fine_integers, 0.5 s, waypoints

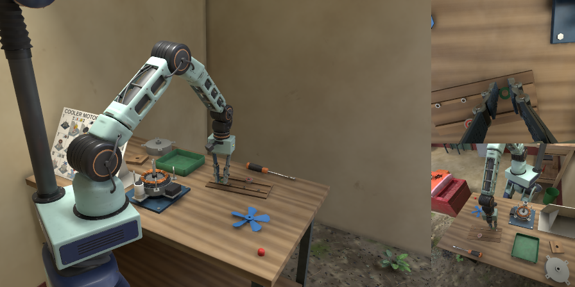R 552 158 51, 0 0 -100, -58 81 0, 22. Base. Camera -184 -870 742, 52 76 -39, 82 -57 0
55214,15829,5098,9629,-29896,-10,2164,0,0,0

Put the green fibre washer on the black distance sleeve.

40453,22547,16553,8593,-26555,1244,1995,-13,0,0
